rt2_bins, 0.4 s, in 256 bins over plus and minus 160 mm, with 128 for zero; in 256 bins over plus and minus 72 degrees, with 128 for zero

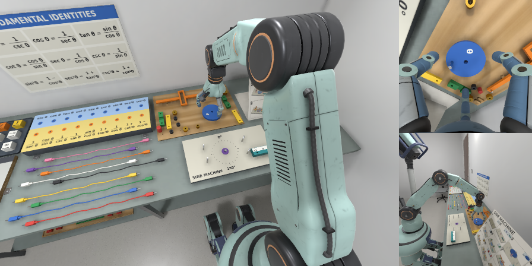R 545 7 65, 0 0 -100, 98 19 0, 109, tips 0 -63 146, 54 31 146, -54 31 147. Base. Camera 45 193 635, 53 -13 -84, -24 -97 0

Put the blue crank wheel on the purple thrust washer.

0 128 128 116 129 128 127 59 128 128 128 128 128 128 128 128 128 128 128 128
